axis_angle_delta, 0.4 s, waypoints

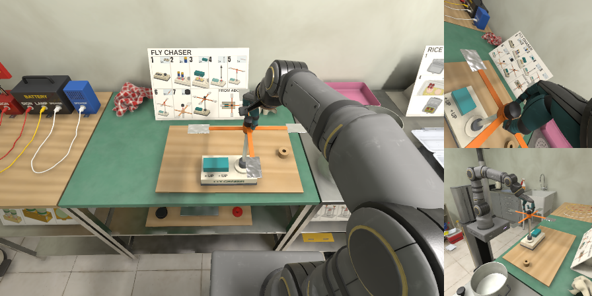R 461 87 281, -2 -1 -100, 96 29 -2, 22, tips 13 15 105, 13 63 105, 5 37 60. Base. Head 1 50. Camera 16 160 698, 64 1 -77, 1 -100 0

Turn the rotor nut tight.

position: 0.2 0.0 0.1; rotation: 0.02 -0.02 1.00 55.8; gripper: 2.2; thumb: 0.0 0.1 0.0; middle: 0.0 -0.1 0.2
head: -0.1 0.0
